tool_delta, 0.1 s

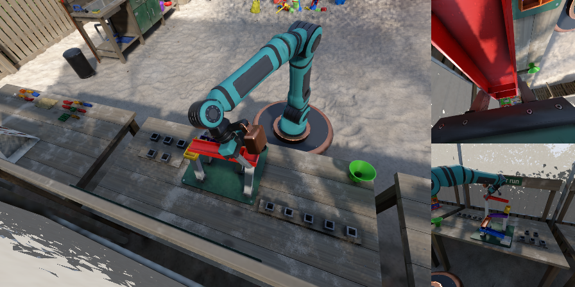R 57 578 350, 58 79 -22, 35 0 93, 50. Camera 893, -9 81 59, 99 11 0

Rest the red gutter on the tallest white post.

R503500502500501499488
